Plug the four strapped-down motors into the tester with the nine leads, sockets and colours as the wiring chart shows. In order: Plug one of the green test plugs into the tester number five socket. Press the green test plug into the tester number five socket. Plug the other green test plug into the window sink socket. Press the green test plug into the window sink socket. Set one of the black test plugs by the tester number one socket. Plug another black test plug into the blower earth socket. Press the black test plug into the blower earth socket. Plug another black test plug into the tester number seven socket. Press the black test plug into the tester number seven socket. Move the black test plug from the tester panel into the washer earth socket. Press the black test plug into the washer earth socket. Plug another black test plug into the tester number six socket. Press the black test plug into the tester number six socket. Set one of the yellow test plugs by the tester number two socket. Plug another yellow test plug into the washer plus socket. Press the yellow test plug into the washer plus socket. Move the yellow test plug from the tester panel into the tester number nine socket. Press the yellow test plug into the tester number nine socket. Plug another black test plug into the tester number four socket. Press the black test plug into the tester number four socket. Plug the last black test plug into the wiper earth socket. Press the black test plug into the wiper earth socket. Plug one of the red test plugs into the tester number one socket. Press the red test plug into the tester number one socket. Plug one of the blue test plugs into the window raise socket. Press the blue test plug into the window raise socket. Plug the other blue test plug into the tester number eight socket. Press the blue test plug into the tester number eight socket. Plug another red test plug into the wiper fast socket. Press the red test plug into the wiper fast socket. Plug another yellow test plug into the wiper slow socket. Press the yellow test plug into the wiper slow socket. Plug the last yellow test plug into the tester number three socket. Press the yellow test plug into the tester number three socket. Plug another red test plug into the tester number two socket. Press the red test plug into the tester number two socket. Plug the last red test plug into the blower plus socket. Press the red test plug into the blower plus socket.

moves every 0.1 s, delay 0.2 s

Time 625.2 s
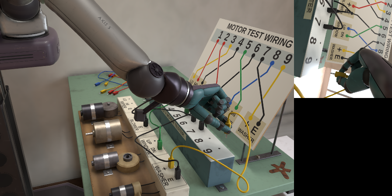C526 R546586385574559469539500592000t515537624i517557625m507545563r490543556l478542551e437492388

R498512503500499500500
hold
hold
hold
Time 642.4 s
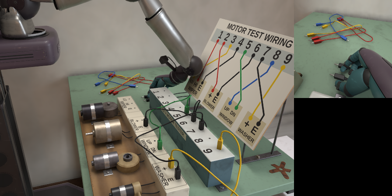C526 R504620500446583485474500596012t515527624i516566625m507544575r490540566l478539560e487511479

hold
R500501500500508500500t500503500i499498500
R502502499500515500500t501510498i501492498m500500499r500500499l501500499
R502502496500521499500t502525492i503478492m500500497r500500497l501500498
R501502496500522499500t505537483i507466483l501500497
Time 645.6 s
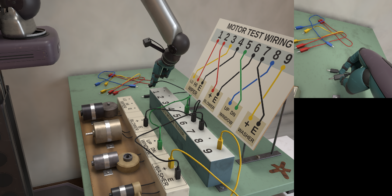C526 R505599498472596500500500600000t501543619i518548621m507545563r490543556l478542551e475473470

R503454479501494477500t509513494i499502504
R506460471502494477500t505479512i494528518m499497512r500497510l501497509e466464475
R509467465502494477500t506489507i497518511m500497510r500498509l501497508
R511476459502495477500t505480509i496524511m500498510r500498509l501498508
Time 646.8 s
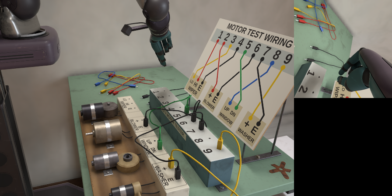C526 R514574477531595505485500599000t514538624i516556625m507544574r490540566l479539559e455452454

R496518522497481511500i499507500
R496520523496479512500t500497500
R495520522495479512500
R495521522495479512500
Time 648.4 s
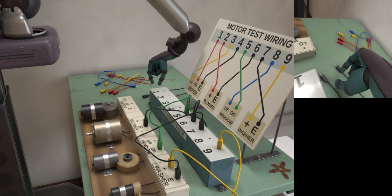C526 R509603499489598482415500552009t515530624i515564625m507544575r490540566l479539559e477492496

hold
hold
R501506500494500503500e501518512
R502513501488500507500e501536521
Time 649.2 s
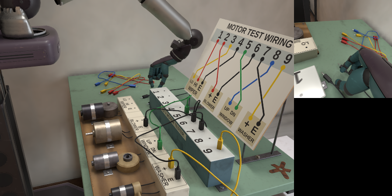C526 R509608500480592466414500551009t515530624i515564625m507544574r490540566l479539559e478506502

R502521502481500511500
R502520502482500511500
R500514500488500508500
R499507499494500504500
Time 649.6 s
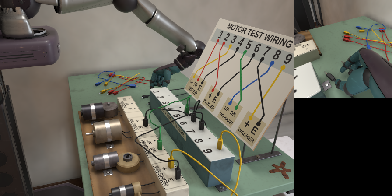C526 R510614500468579447414500552009t515530624i515564625m507544575r490540566l479539559e479528501

hold
hold
hold
R499499499
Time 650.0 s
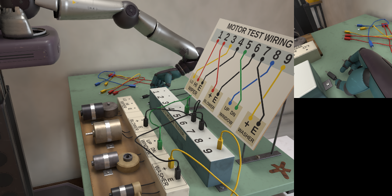C526 R510616500465574443414500552009t515530624i515564625m507544575r490540566l479539559e479536499

R495500495
R489502488
R486506484
R487511485
R492514490
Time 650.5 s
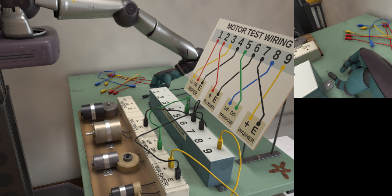C526 R508617498465575443415500552009t515530624i515564625m507544575r490540566l479539559e479532501

R496513495
R498510497
Rt498500500
hold
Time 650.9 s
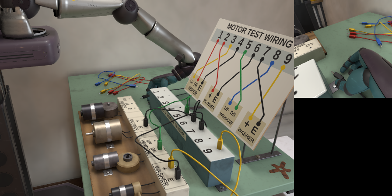C526 R506621495466575443414500552008t517530624i515564625m507544575r490540566l479539559e479533501

Rt495499500
Rt493499500
Rt492499500
Rt493503500i500496500
Rt495503500
Ri500496500
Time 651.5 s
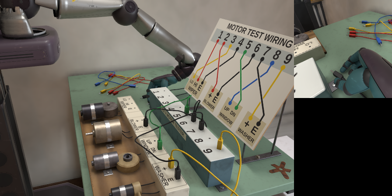C526 R506621495466575443414501552007t519531624i515563625m507544574r490540566l479539559e479534501

Rt496503500i501496500
Rt495503500i500496500
Rt495504500
Rt496507498i501493498m500500499
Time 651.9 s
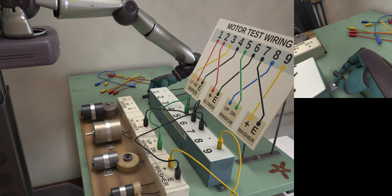C526 R506621495466575443414501552003t520533624i516558626m507544574r490540566l479539559e479533501

Rt498524490i504477489m500500497r500500498l500500498
Rt501538480i508464478r500500497l501500497
Rt501540477i508463475m500500497
Rt500540477i507462474m500500497r500500497l501501497
Ri508462474m500500497r500500497
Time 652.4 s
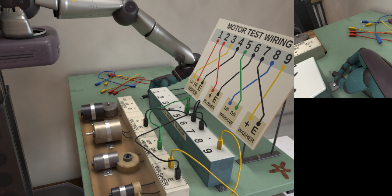C526 R506621495466574443414501552000t521536623i517556625m507544572r490540563l479539557e479534501

Rm500500497l500500498
Rt500538479i508463476m500500497r500500497l500500498
Rt499536481i508465478m500500497l500500498
Rt499534482i507466479m500500497r500501497l500501498
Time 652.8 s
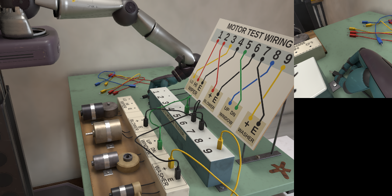C526 R506621495465574443414500552000t521536623i516555625m507544567r490540559l479540554e479534500

Rt499532483i507468481m500500497l500501498
R498494499502501499500t498531485i506470483m500500497
R497478499504502497500t498530486m500501498r499501499l500501499
R495461498508503494500l500501499
R492448498513505491500t498523490i505476488m500501499r499501499e495417508
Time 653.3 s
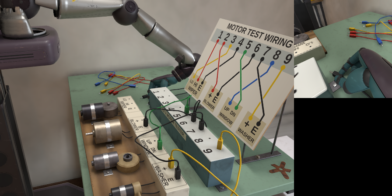C526 R505620495466576444415500552000t520536623i516556625m507544563r490541557l478541552e479530502

R487445497516506489500t497519493i504480491r500501499e491410500
R484445496518507488500t497520492i504479490e485410493
R483446494518507487500t499525489i505474487r500501499
R486445491518508486500t501529486i506471484
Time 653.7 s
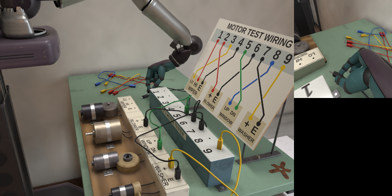C526 R503603495472587460418501558000t518535624i516556625m507545563r490542556l478542551e476501503

R490446488518508486500t500522491i504477489
R496446485518507486500t501520492i504479490
R502449481517507485500t500516494i503482492
R507452475517507485500
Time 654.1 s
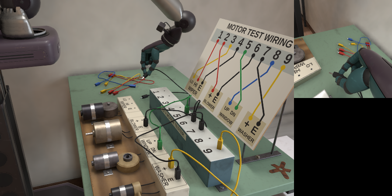C526 R500585492485597482424501565000t518536623i516556625m507545563r490543556l478542551e468475496

R511459468517507485500i503482493
R516468461516507484500
R519478456516508484500t501518494i503481492
R521486452515508483500
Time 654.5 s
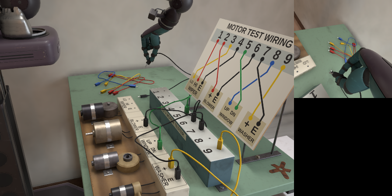C526 R504570483503600503430500571000t518536623i516557625m507545563r490543556l478542551e461461484

R522493451515507483500
R522498450514507482500
R522504451514507482500t502516494i504482492
R522508451514507482500i503482493
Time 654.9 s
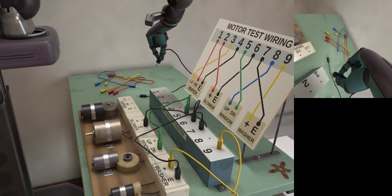C526 R513567468523595519436500577000t518536624i516557625m507545563r490543556l478542551e463459470

R520516454514507481500t502515495i503483493
R518526459513508481500
R513537467512508481500t501517494i503481492e517529452
R509545476512508480500t501521492i503477490
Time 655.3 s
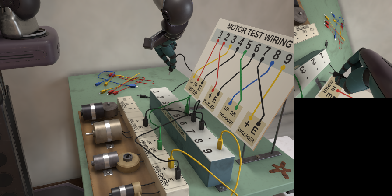C526 R521571453545584531443500582001t519536624i517557626m507545563r490543556l478542551e468465455

R505548484511507480500t502524490i505474488
R501548489510507481500t503527487i506472485
R501539490508506485500t503530486i507469483
R502524485505504490500t503531484i507468481
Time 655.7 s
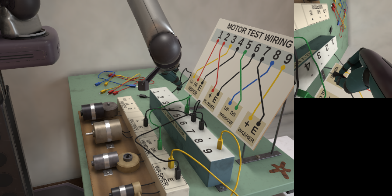C526 R525586446565567537450500587000t519536624i516556625m507545562r490543556l478542551e474477440

R503511484t501528487i506470484
Rt499520492i504478490m500500499r500501499
Rt497511496i503486494l500501499
R499499499t497510497
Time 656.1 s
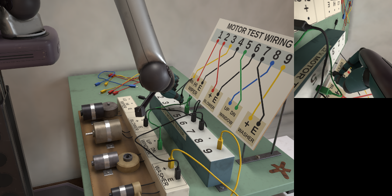C526 R526593442571559538453500588000t522537623i516556625m507545562r490543555l478542551e475484433

Ri502486495
Rt498512496i501485494m500500501r500500501l500499501
Rt500516494i502484493
hold
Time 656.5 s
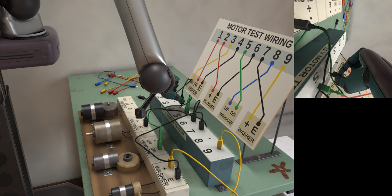C526 R526592441571559538453500588001t519535624i517556625m507545562r490543555l478543550e475484433

R499499501l501500500
Rt501517493i502482492
Rt501518493i502480491
R499499501
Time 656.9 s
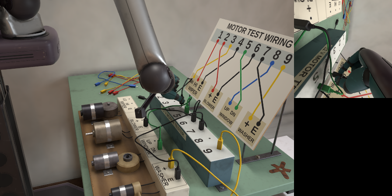C526 R526592441571559538453500588001t519535624i517557625m507545563r490543556l478542551e475484433

hold
hold
R498498503496500500500
R498498506491500501500
R498497508487500502500
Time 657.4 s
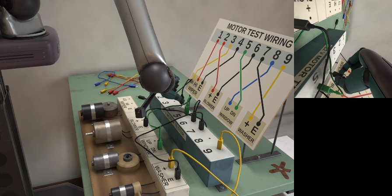C526 R526592441571559537453500588000t520536624i516556625m507545563r490543556l478542551e475483434

R498498509486500503500
R498500506490500502500
R498502503
R498505501
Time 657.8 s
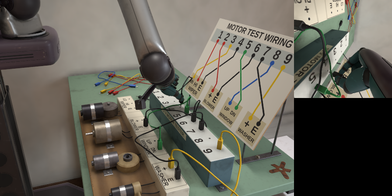C526 R526592444570565529453512588000t520536624i516556625m507545563r490543556l478542551e475478442

R499505501
R499504501
hold
hold
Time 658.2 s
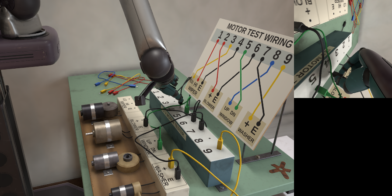C526 R526594444570566527453514587000t520536624i516556625m507545563r490543556l478542551e475478442

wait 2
R499499500t500515495i503483493
Rt500513495i502485494
R499500499t500512496i502486495
R499501499t500511496i502487495
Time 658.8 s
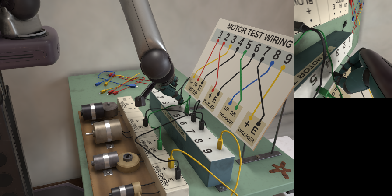C526 R526594444570566527453514587000t520535624i516556625m507545563r490543556l478542551e475478442

Rt500511497i502488496
R499502500i502487495
R499503500t501514496i503484494
Rt501517494i503482493
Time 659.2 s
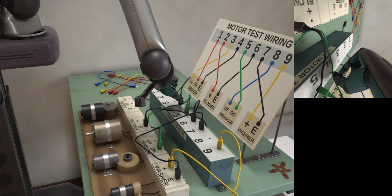C526 R525594444570566527453514587001t520535624i516557625m507545563r490543556l478542551e475479442

R500504500t502519493i504480492
R500504500t502521491i504478490
Rt502523490i505476488
R499502500t499524490i505475488
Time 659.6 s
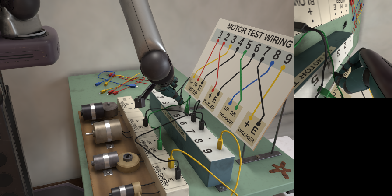C526 R526595444570566527453514587000t520535624i516556625m507545563r490543556l478542551e476479441

hold
hold
hold
hold
